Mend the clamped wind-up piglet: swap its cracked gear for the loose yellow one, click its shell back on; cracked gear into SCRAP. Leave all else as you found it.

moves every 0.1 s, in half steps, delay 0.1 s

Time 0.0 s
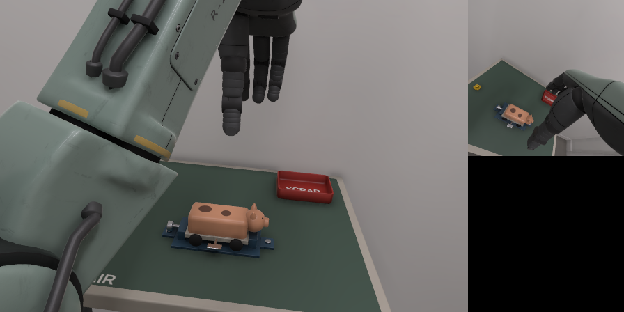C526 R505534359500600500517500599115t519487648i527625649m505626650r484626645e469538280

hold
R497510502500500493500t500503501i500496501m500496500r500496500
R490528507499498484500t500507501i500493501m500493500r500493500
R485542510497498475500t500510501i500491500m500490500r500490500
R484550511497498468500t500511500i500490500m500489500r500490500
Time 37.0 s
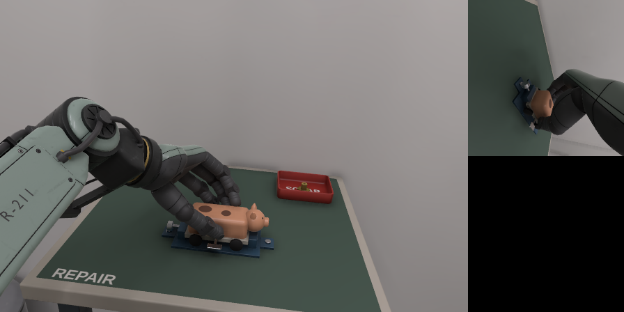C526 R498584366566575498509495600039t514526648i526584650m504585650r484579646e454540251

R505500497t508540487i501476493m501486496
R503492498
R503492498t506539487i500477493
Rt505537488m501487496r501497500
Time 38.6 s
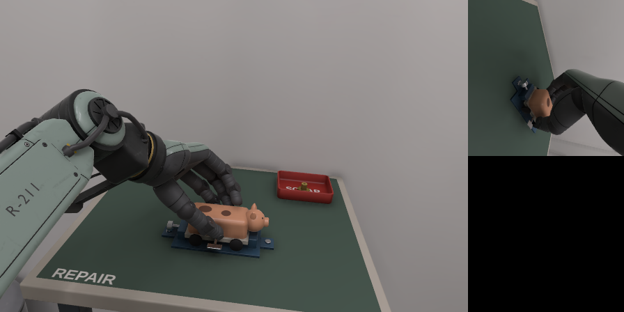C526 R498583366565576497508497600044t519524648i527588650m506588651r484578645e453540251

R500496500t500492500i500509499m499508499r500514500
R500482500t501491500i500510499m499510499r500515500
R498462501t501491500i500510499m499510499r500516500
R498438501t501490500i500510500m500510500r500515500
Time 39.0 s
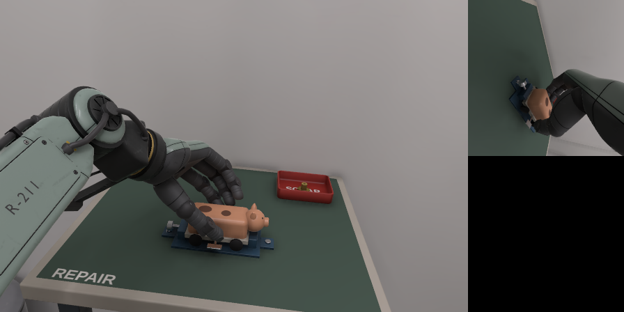C526 R499582365565576497508497600061t519516648i527596650m506597650r484592645e453540251

R500422500t500490500i500510500m500510500r500513500
R502416499t500491500i500508500m500508500r500510500
R500420500
R501436502r500502500
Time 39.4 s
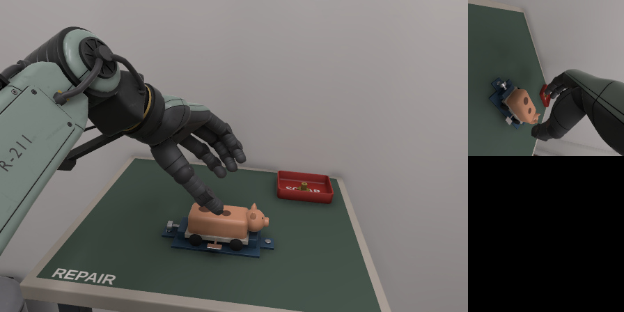C526 R498566365565576498507497600085t519504648i527609650m505609650r484609645e454541253

R501458502
R500480500
hold
hold
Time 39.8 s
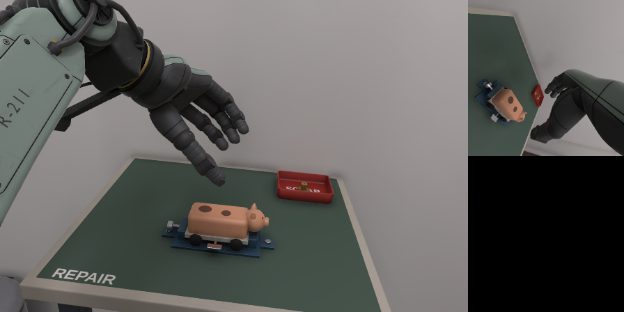C526 R498556366565576498507497600090t519501648i527611650m505611650r484611645e454541257

hold
hold
hold
hold
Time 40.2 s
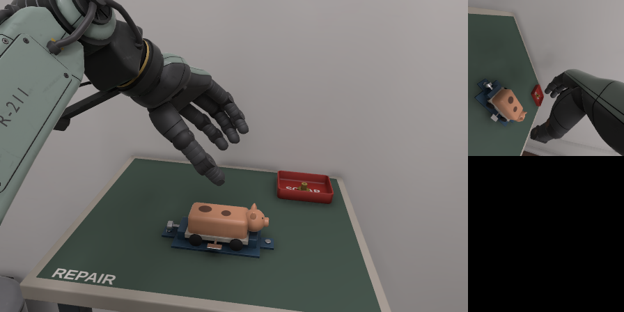C526 R498556366565576497508497600090t519501648i527611650m505611650r484611645e454541257

hold
hold
hold
hold
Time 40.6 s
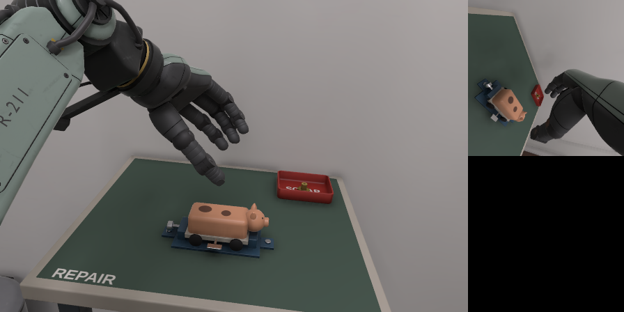C526 R498556366565576497508497600090t519501648i527611650m505611650r484611645e454541257

done
